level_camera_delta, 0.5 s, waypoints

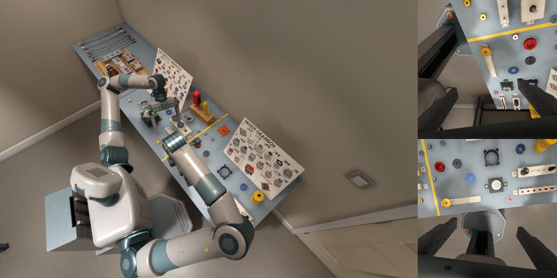R -121 829 302, 0 100 0, 42 0 -91, 128. L -233 908 581, 15 82 -55, 83 20 52, 128. Base. Camera 1173, -1 87 49, 100 1 0

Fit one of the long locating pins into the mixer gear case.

R500500500 L461506597566510514500
